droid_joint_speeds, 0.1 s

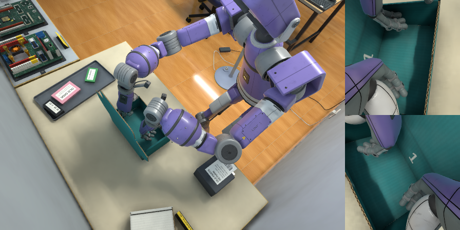R joints 85 12 -51 65 51 -97 -8, 559 -69 73, -34 -37 -87, 60 63 -50, 56, tips 14 10 125, 21 81 126, 4 82 125, -13 83 121. L joints 78 22 -53 87 53 -102 19, 495 92 61, -47 25 -85, -75 40 53, 54, tips 14 0 124, 21 -66 124, 5 -73 124, -13 -81 122. Torso joints 454. Base. Camera 667 467 960, -26 -42 -87, -93 35 10

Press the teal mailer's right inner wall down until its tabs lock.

[-0.09, -0.03, -0.03, -0.06, -0.11, 0.12, 0.14, 0.43, 0.001, -0.010, -0.001, 0.000, 0.000, 0.000, 0.000, 0.000, 0.000, 0.000, 0.000, 0.000, 0.01, -0.01, 0.00, -0.02, 0.00, 0.00, 0.00, 0.59, -0.008, 0.021, 0.005, 0.000, -0.017, 0.005, 0.000, -0.011, 0.000, 0.000, 0.000, 0.000, -0.001, 0.000, 0.000, 0.00]
